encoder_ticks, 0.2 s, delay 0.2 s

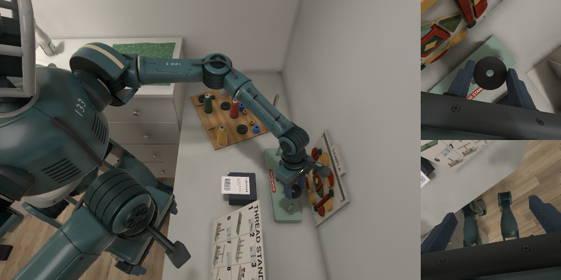R joints 111 32 -87 105 -69 99 -105, 399 -98 375, 0 0 -100, 0 -100 0, 110. L joints 85 32 -99 58 94 -58 -3, 656 227 145, 30 -17 -94, -49 -87 1, 48. Torso joints 282. Base. Camera 553 -143 858, -26 51 -82, 91 41 -4
3314,2417,1061,3242,1267,3176,851,110,3016,2410,923,2711,3116,1387,2013,48,282,0,0,2048

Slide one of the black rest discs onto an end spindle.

3317,2416,1063,3239,1270,3179,850,110,2998,2343,920,2636,3125,1400,1999,44,278,0,0,2048
